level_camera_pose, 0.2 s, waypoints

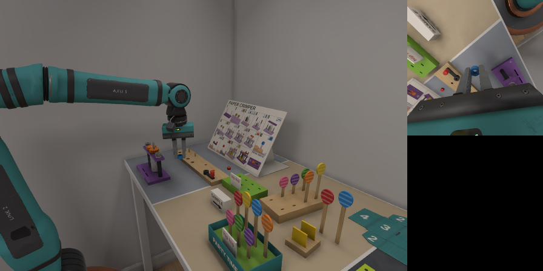R -100 334 804, 0 100 0, -100 0 -7, 18. Base. Camera 1281, -1 31 95, 100 4 0
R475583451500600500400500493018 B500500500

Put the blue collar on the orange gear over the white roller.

R471575455500600500401500486012
